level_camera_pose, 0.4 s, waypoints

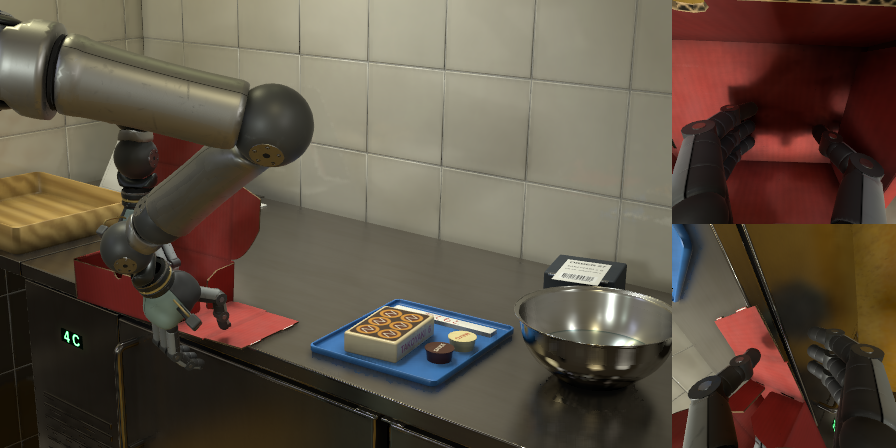R -205 621 1494, 40 79 47, -69 59 -42, 54, tips 0 -37 145, 23 35 146, 0 35 147, -23 35 147. L -343 611 1723, 1 100 0, -77 1 64, 66, tips 0 43 145, 23 -38 147, 0 -41 147, -23 -43 147. Base. Camera 632, 0 28 96, 100 0 0
R449655624540579547431559458054t500500500i500500500m500500500r500500500 L414653681501600500423501564066t500500500i500500500m500500500r500500500 B500500500

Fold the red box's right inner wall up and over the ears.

R452656628539579547431559458055 L414656681500600502423499563079t500506500i500484501m500493501r500501500
